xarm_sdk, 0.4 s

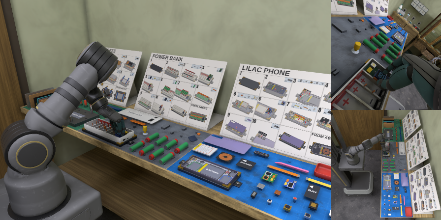R 440 110 37, 17 -1 -99, -1 -100 1, 6, tips 13 27 105, 13 55 105, 6 37 56. Base. Camera -184 -594 494, 74 57 -37, 60 -80 -2
arm.set_servo_cartesian([439.8, 110.1, 37.4, 179.7, -9.7, -0.3])
arm.set_gripper_position(68)
arm.move_thumb(13.1, 27.1, 104.5)
arm.move_index(12.7, 55.3, 105.1)
arm.move_middle(5.7, 36.9, 55.9)
base.move(0.0, 0.0, 0.0)

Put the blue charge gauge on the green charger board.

arm.set_servo_cartesian([440.2, 109.9, 35.4, 179.6, -9.6, -0.2])
arm.set_gripper_position(81)
arm.move_thumb(13.1, 26.1, 104.5)
arm.move_index(12.5, 56.8, 105.1)
arm.move_middle(5.6, 36.9, 55.8)
